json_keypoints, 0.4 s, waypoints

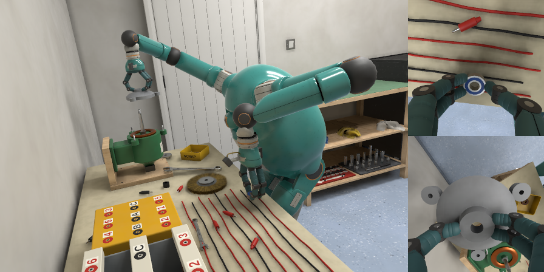R 512 -239 1109, 0 -1 -100, -88 48 0, 38, tips 0 -28 130, 12 28 131, -12 27 131. L 267 426 843, 0 1 -100, 9 -100 -1, 25, tips 0 21 145, 12 -20 146, -12 -22 147. Base. Camera 578 1176 1282, -23 -93 -29, -96 27 -12
{"right": {"points": [512.4, -237.9, 1228.5, 537.7, -253.2, 1108.6, 486.7, -225.4, 1108.4], "thumb": [0.0, -27.9, 130.0], "index": [11.5, 27.6, 130.9], "middle": [-11.5, 26.8, 130.8]}, "left": {"points": [267.4, 424.4, 963.4, 269.3, 403.7, 843.1, 265.2, 448.2, 843.7], "thumb": [0.0, 20.7, 145.1], "index": [11.5, -20.3, 146.3], "middle": [-11.5, -21.8, 146.8]}, "base": [0.0, 0.0, 0.000]}

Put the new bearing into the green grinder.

{"right": {"points": [512.3, -238.0, 1229.7, 531.2, -249.8, 1109.8, 492.9, -228.9, 1109.6], "thumb": [0.0, -10.9, 121.8], "index": [11.5, 12.2, 125.0], "middle": [-11.5, 12.5, 124.9]}, "left": {"points": [328.8, 314.2, 1041.9, 330.1, 300.9, 921.8, 327.3, 330.6, 922.1], "thumb": [0.0, 5.8, 139.1], "index": [11.5, -9.4, 143.1], "middle": [-11.5, -7.8, 142.7]}}
